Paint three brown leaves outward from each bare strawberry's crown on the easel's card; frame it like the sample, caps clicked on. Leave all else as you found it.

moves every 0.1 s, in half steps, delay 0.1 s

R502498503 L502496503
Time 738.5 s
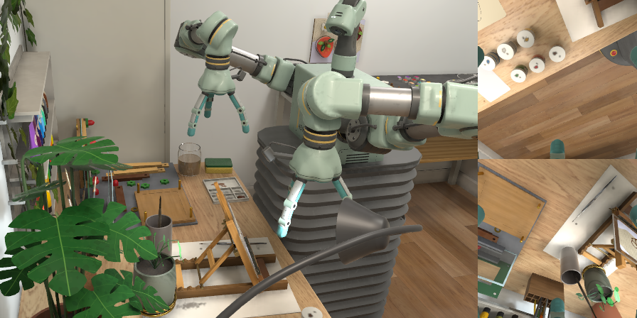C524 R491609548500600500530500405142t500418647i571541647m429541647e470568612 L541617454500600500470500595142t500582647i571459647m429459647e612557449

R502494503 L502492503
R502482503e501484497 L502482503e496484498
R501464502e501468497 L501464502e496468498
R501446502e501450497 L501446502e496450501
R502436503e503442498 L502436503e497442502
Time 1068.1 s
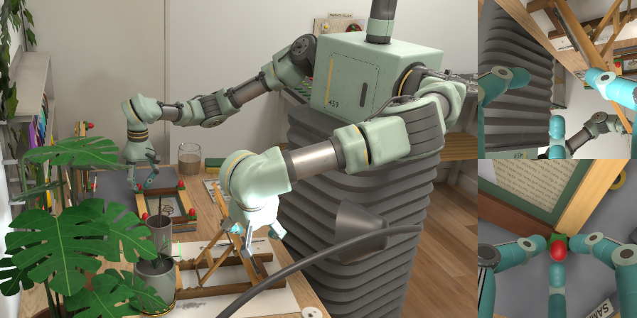C524 R435672577500600500404500473027t500479646i519511646m481510646e485626625 L517628463513574565410536477061t500539647i533481646m467481646e576564439

R502438501t500499500e480470502
R503426499e476462503
R504418501
R508418501
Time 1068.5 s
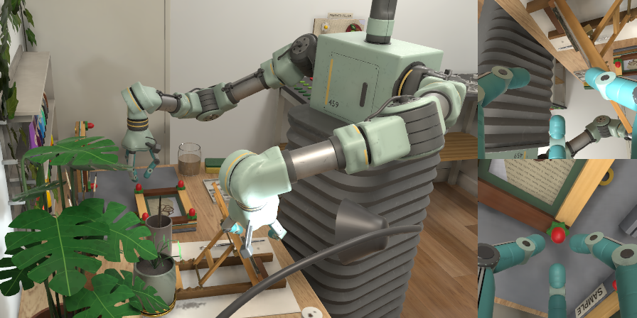C524 R435662577499600500404499472029t500478646i519511646m481511646e482622627 L517628463513574565410536477061t500539647i533481646m467481646e576564439

R508442502
hold
R504492501
hold
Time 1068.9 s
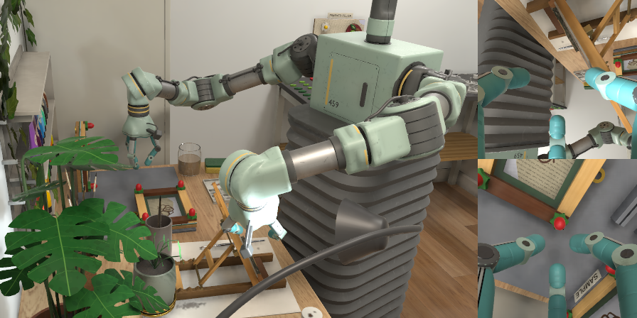C524 R435653577500600500404500472029t500478646i519511646m481511646e478614630 L517628463513574565410536477061t500539647i533481646m467481646e576564439

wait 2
R508484501t500495500i504503500m496502500
R512472502t500487500i512507500m489507500
R516462503t500479500i518510500m482510500
R518462504t500479500i519511500m481511500
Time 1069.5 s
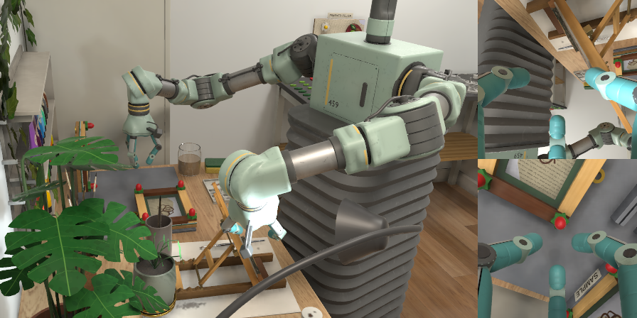C524 R436651577500600500404500473038t500472646i523514647m477513646e478612631 L517629463513574565410536477061t500539647i533481646m467481646e576564439

R518462502e489464513
R520462502e488458517
R522460503
R524462504
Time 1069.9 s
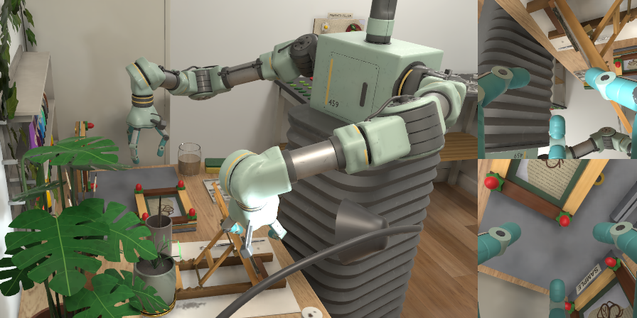C524 R439645578499600500404499472079t500452646i541524647m459524646e476606635 L517628463513574565410536477061t500539647i533481646m467481646e576564439

R526462504
R526462504
R526462504
R526464504
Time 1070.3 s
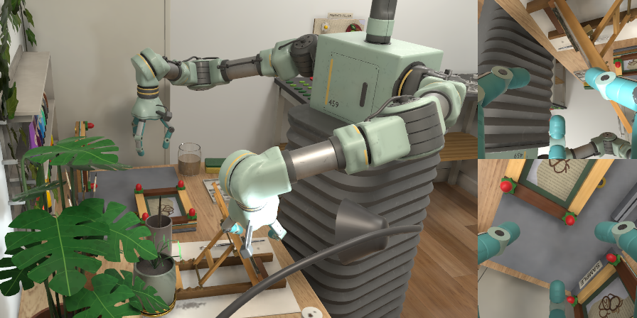C524 R442639578499600500404499473081t500451646i542524647m458524646e475600638 L517628463513574565410536477061t500539647i533481646m467481646e576564439

R524462504
R524466504
R518474504
hold
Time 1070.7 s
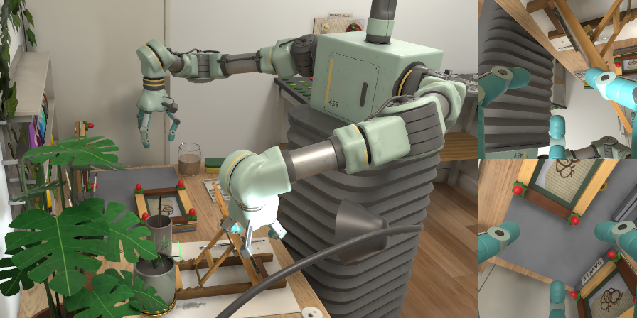C524 R446633579499600500404499473081t500451646i542524647m458524646e475595641 L517628463513574565410536477061t500539647i533481646m467481646e576564439

hold
hold
hold
R503496499
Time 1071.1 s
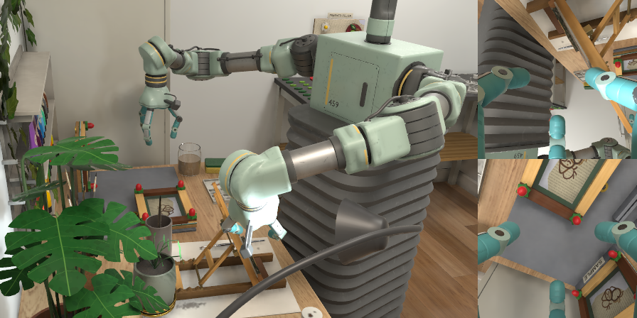C524 R447632579500600500404500473081t500451646i542524647m458524646e475594641 L517628463513575565410536477061t500539647i533481646m467481646e576564439

hold
hold
hold
hold
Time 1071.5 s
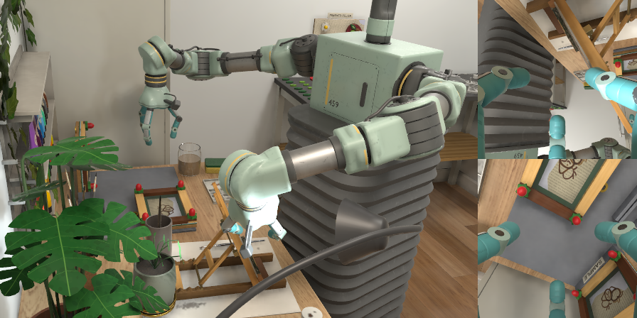C524 R447632579500600500404500473081t500451646i542524647m458524646e475593641 L517628463513575565410536477061t500539647i533481646m467481646e576564439

hold
hold
hold
hold
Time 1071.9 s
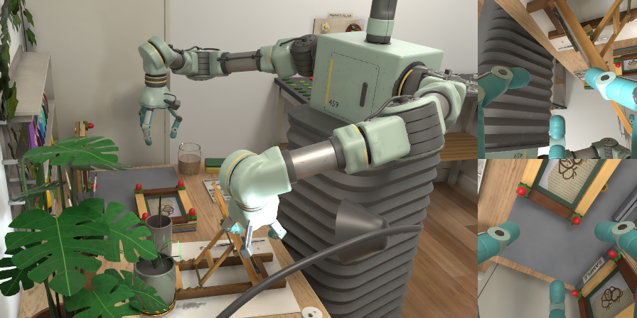C524 R447632579500600500404500473081t500451646i542524647m458524646e475593641 L517628463513575565410536477061t500539647i533481646m467481646e576564439

done
